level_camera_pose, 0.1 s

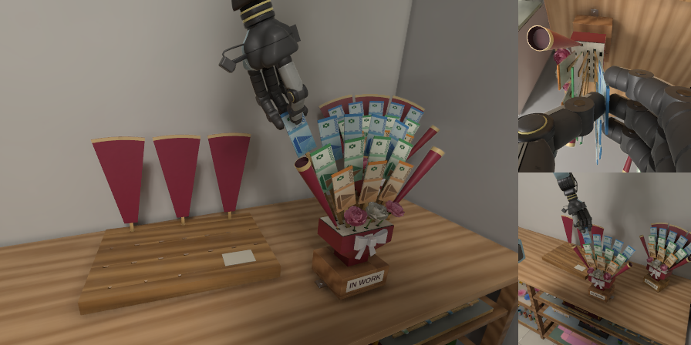R 70 74 588, 39 91 12, -39 5 92, 0, tips 0 -10 175, 30 8 178, 0 10 178, -30 8 177. Base. Camera 490, 1 33 94, 100 -3 0
R517519397539591512461505592000t500500500i500500500m500500500r500500500 B500500500

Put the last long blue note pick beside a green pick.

R518520397t500513493i500494497m500490496r500493497
